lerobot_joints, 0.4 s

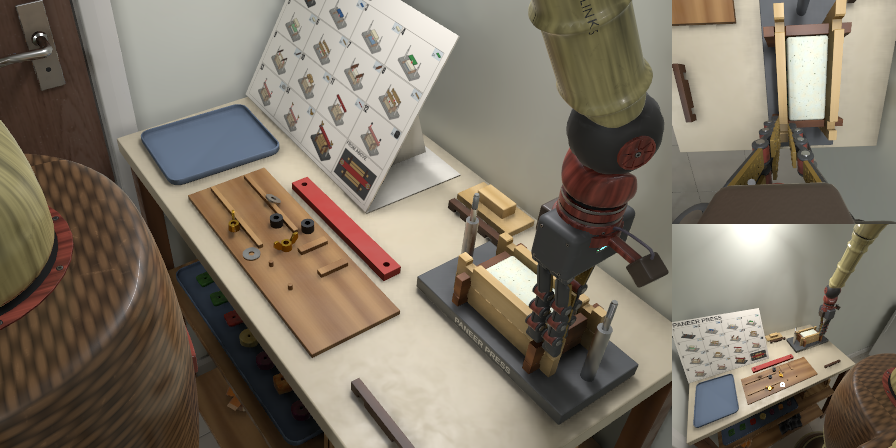R joints 12 34 40 80 0 27 -111, 599 -115 93, 0 0 -100, 99 15 0, 11. Torso joints 404. Camera 140 -510 732, 32 69 -66, 91 -42 0
{"j1.pos": 11.6, "j2.pos": 34.1, "j3.pos": 39.5, "j4.pos": 79.5, "j5.pos": 0.5, "j6.pos": 26.5, "j7.pos": -110.8, "grip.pos": 8, "t1.pos": 404.2}

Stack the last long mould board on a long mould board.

{"j1.pos": 11.7, "j2.pos": 34.0, "j3.pos": 39.6, "j4.pos": 79.7, "j5.pos": 0.5, "j6.pos": 26.3, "j7.pos": -110.8, "grip.pos": 16, "t1.pos": 404.2}
